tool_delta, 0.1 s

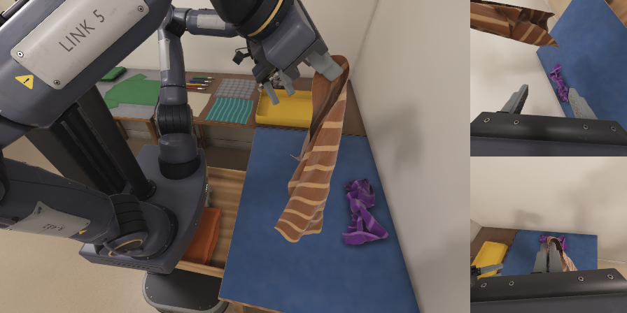R 128 146 307, 76 63 19, 9 19 -98, 2. L 123 358 585, 40 68 -61, -38 73 56, 71. Base. Camera 1589, -3 72 69, 100 5 0

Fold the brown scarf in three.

R501500500500500500498 L500500500500500500500
